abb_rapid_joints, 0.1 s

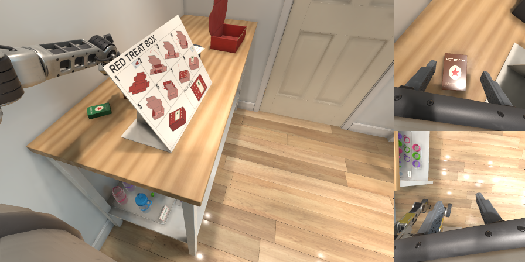R joints 130 57 -102 127 -75 89 -137, 366 -201 310, 27 0 -96, 41 -91 12, 60. L joints 74 58 -88 54 -110 42 -148, 612 554 82, 55 26 -79, 42 -91 0, 84. Torso joints 463. Base. Head 24 47. Camera 112 32 486, 62 28 -73, 41 -91 0
T_ROB_R: MoveAbsJ [129.9,56.9,-102.3,126.9,-74.9,88.8,-136.6], vmax, fine, tool0;
T_ROB_R: g_MoveTo 60.2;
T_ROB_L: MoveAbsJ [73.9,57.6,-87.8,54.0,-109.8,41.8,-147.9], vmax, fine, tool0;
T_ROB_L: g_MoveTo 83.9;
Set_torso [463.4];
Set_base [0.0,0.0,0.0];
Set_head [23.9,47.1];

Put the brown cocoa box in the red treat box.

T_ROB_L: MoveAbsJ [70.8,54.5,-87.5,48.6,-106.6,39.9,-151.3], vmax, fine, tool0;
T_ROB_L: g_MoveTo 80.9;
